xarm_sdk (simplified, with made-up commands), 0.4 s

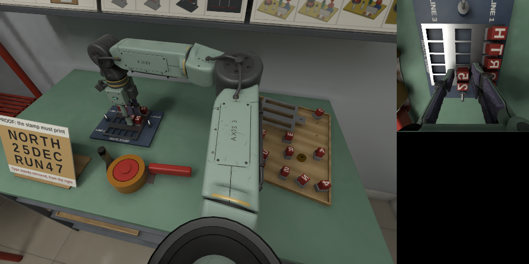R 655 358 855, 0 0 -100, 100 3 0, 34. Base. Head 12 49. Camera 232 16 1335, 64 14 -76, 21 -98 0
arm.set_servo_cartesian([655.1, 358.5, 855.4, -179.9, 0.1, 91.4])
arm.set_gripper_position(240)
base.move(0.0, 0.0, 0.0)
head.move(12.0, 49.5)

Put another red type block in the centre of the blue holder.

arm.set_servo_cartesian([647.7, 316.2, 897.1, -180.0, 0.0, 74.1])
